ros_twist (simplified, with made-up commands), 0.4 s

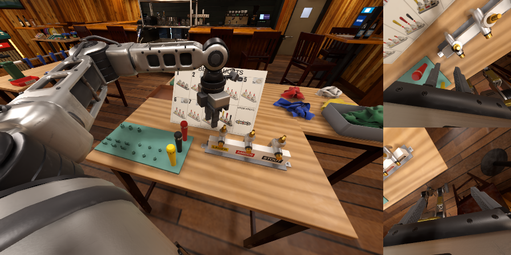R 377 -281 311, 0 0 -100, 0 -100 0, 110. L 437 189 170, 6 -4 -100, -55 -83 0, 34. Base. Head 34 42. Camera 109 47 453, 61 42 -67, 57 -82 0

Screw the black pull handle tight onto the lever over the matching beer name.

right_twist: {linear: {x: 0.000, y: 0.000, z: 0.000}, angular: {x: 0.00, y: 0.00, z: 0.00}}
right_gripper: {position: 0.110}
left_twist: {linear: {x: -0.029, y: 0.038, z: 0.014}, angular: {x: 0.01, y: 0.02, z: 0.72}}
left_gripper: {position: 0.034}
cmd_vel: {linear: {x: 0.000, y: 0.000}, angular: {z: 0.000}}
head: {pan: 0.00, tilt: 0.00}
